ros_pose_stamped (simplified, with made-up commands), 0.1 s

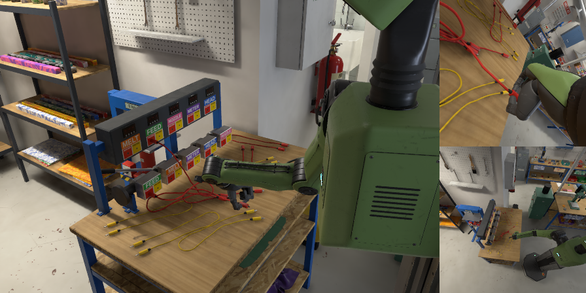R 331 -471 79, -26 11 -96, -41 -91 0, 3, tips 18 34 106, 19 58 108, 6 45 63, -10 43 55. Base. Camera 188 524 855, 19 -86 -47, -98 -20 -3
pose: {position: {x: 0.3306, y: -0.4710, z: 0.0794}, orientation: {x: -0.968, y: 0.205, z: 0.140, w: 0.029}}
gripper: {position: 0.0027}
thumb: {thumb_x: 0.0178, thumb_y: 0.0338, thumb_z: 0.1057}
index: {index_x: 0.0187, index_y: 0.0584, index_z: 0.1080}
middle: {middle_x: 0.0064, middle_y: 0.0446, middle_z: 0.0627}
ring: {ring_x: -0.0102, ring_y: 0.0432, ring_z: 0.0554}
base: {forward: 0.0000, left: 0.0000, turn_left: 0.000}

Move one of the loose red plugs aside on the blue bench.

pose: {position: {x: 0.3463, y: -0.4358, z: 0.0576}, orientation: {x: -0.958, y: 0.254, z: 0.122, w: 0.060}}
gripper: {position: 0.0000}
thumb: {thumb_x: 0.0191, thumb_y: 0.0492, thumb_z: 0.0981}
index: {index_x: 0.0212, index_y: 0.0427, index_z: 0.0983}
middle: {middle_x: 0.0064, middle_y: 0.0447, middle_z: 0.0627}
ring: {ring_x: -0.0101, ring_y: 0.0428, ring_z: 0.0557}
